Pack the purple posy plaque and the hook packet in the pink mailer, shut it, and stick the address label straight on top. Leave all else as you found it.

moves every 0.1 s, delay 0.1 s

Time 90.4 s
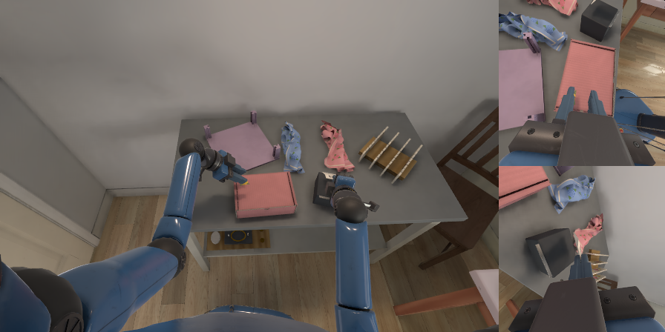C554 R571677367514560578510420559000e560654241 L498687372566574508512500401029e454645288

R450498511495493501500
R448498510496492501500
R448500508497492501500
R448503505499492501500
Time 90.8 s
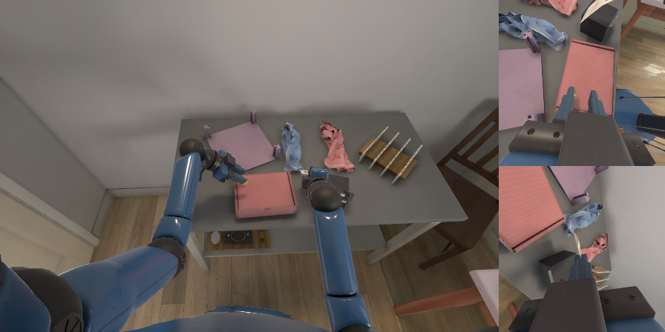C554 R551676370506564576505424564000e559653248 L498688372566574508512500401029e455645288

R448505501502492501500
R449507498504491500500
R450508496505492500500
R453508495505493501500
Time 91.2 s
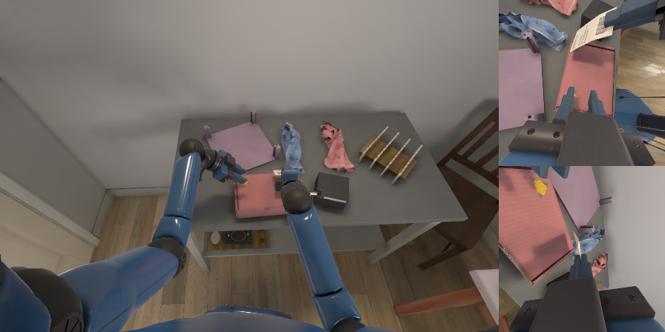C554 R526680370496560580497420560000e557653249 L498688372566574508512500401029e454645288

R464506496504494501500
R476504497502495500500
R488502498
hold
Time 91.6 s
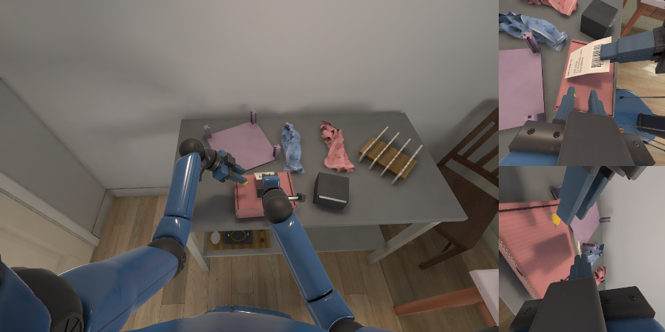C554 R517682368491558581493418557000e556653248 L498688372566574508512500401029e455645288

hold
hold
hold
R500506499 L503501500
